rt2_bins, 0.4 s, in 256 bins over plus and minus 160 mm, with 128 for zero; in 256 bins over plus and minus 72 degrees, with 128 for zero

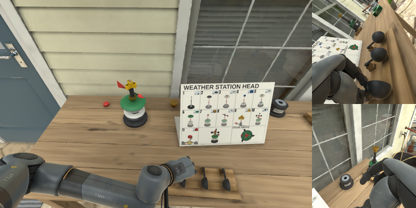R 494 -554 1162, 47 33 -82, 46 -88 -9, 31, tips 17 14 124, 26 78 125, 6 43 75, -13 40 66. L 372 -84 809, 37 -8 -93, -40 89 -23, 0, tips 15 -39 123, 24 -55 124, 6 -44 68, -13 -40 60. Base. Head 5 44. Camera 132 6 1403, 72 6 -69, 8 -100 0

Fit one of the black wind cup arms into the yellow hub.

0 128 128 128 128 128 128 173 128 128 128 128 128 128 128 128 128 128 128 128 128 128 137 128 128 128 255 128 128 128 128 128 128 128 128 125 128 127 125 128 128 128 128 128
